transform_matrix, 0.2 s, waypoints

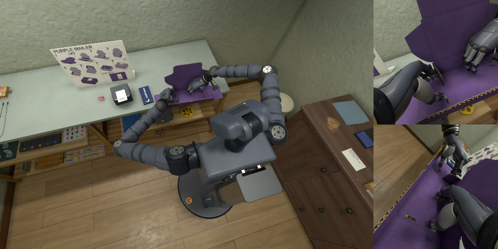R 579 -29 818, 9 0 -100, 7 100 1, 63, tips 15 7 125, 21 86 125, 4 85 125, -12 86 122, -28 88 109. L 578 141 833, 26 -44 -86, -95 5 -31, 41, tips 15 -19 124, 21 -75 125, 4 -75 125, -13 -76 122, -27 -78 109. Base. Camera -113 254 1810, 42 -14 -90, -27 -96 2
right matrix: -0.993 0.071 0.094 0.579 0.071 0.997 -0.001 -0.029 -0.094 0.005 -0.996 0.818; gripper: 0.063; thumb: 0.015 0.007 0.125; index: 0.021 0.086 0.125; middle: 0.004 0.085 0.125; ring: -0.012 0.086 0.122; little: -0.028 0.088 0.109
left matrix: -0.183 -0.949 0.257 0.578 -0.897 0.055 -0.439 0.141 0.402 -0.310 -0.861 0.833; gripper: 0.041; thumb: 0.015 -0.019 0.124; index: 0.021 -0.075 0.125; middle: 0.004 -0.075 0.125; ring: -0.013 -0.076 0.122; little: -0.027 -0.078 0.109
base: 0.000 0.000 0.000

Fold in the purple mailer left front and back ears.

right matrix: -0.994 0.066 0.085 0.578 0.064 0.998 -0.019 -0.030 -0.086 -0.014 -0.996 0.804; gripper: 0.048; thumb: 0.016 0.011 0.125; index: 0.022 0.085 0.126; ring: -0.012 0.087 0.122
left matrix: -0.186 -0.950 0.252 0.584 -0.896 0.059 -0.441 0.120 0.404 -0.307 -0.862 0.834; index: 0.021 -0.074 0.125; middle: 0.004 -0.076 0.125; ring: -0.013 -0.076 0.121; little: -0.027 -0.077 0.109
base: 0.000 0.000 -0.001
